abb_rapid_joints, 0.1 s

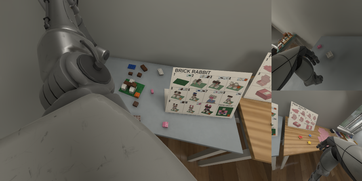R joints 23 47 -4 126 41 -100 34, 589 -381 355, 0 0 -100, 100 -2 0, 104, tips 9 -10 133, 25 112 135, 7 113 135, -11 113 131. L joints 46 93 -122 79 -57 56 -13, 167 660 75, 0 0 -100, 97 24 0, 44, tips 14 -20 134, 25 -79 136, 7 -81 135, -11 -43 71. Torso joints 828. Base. Head 55 55. Camera 96 60 766, 33 47 -82, 82 -57 0
T_ROB_R: MoveAbsJ [23.0,46.8,-3.7,125.5,40.6,-99.7,34.1], vmax, fine, tool0;
T_ROB_R: g_MoveTo 103.7;
T_ROB_R: Set_thumb [8.7,-10.2,133.0];
T_ROB_R: Set_index [24.9,112.3,134.9];
T_ROB_R: Set_middle [6.5,112.7,135.3];
T_ROB_R: Set_ring [-11.4,113.1,131.3];
T_ROB_L: MoveAbsJ [45.6,92.9,-121.5,79.5,-57.0,56.0,-13.5], vmax, fine, tool0;
T_ROB_L: g_MoveTo 43.5;
T_ROB_L: Set_thumb [13.6,-20.3,133.9];
T_ROB_L: Set_index [25.3,-79.2,135.5];
T_ROB_L: Set_middle [7.1,-80.8,135.1];
T_ROB_L: Set_ring [-10.6,-43.3,71.4];
Set_torso [828.0];
Set_base [0.0,0.0,0.0];
Set_head [54.9,55.0];

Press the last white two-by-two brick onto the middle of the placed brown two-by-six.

T_ROB_L: MoveAbsJ [39.9,94.2,-121.8,77.6,-56.4,51.7,-21.1], vmax, fine, tool0;
T_ROB_L: g_MoveTo 38.1;
T_ROB_L: Set_thumb [13.6,-22.3,133.9];
T_ROB_L: Set_index [25.3,-80.2,135.5];
T_ROB_L: Set_middle [7.1,-79.8,135.1];
T_ROB_L: Set_ring [-11.6,-43.2,71.4];
Set_base [0.1,-0.1,0.0];
